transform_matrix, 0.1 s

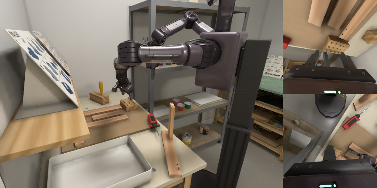R 449 30 281, 0 0 -100, -18 98 0, 0. L 569 167 160, 21 -43 -87, 97 -3 25, 72. Base. Camera -154 929 574, 58 -74 -36, -79 -61 -1
right matrix: -0.984 -0.178 -0.001 0.449 -0.178 0.984 -0.003 0.030 0.002 -0.002 -1.000 0.281; gripper: 0.000
left matrix: 0.141 0.967 0.214 0.569 0.900 -0.035 -0.435 0.167 -0.413 0.254 -0.875 0.160; gripper: 0.072
base: 0.000 0.000 0.000

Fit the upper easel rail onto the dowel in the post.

right matrix: -0.984 -0.178 -0.002 0.450 -0.178 0.984 -0.002 0.030 0.002 -0.001 -1.000 0.280
left matrix: 0.255 0.960 0.119 0.603 0.935 -0.214 -0.282 0.206 -0.246 0.183 -0.952 0.147
